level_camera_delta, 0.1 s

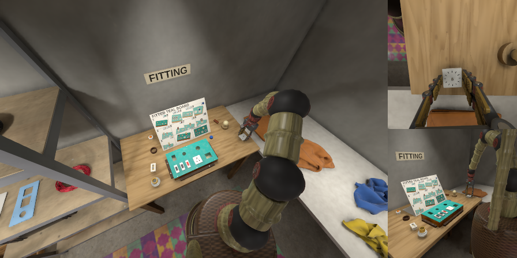R 403 869 576, 0 100 0, -47 0 88, 51. Base. Camera 908, 0 80 60, 100 0 0

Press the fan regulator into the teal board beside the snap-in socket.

R488478493500493500489 B500500500
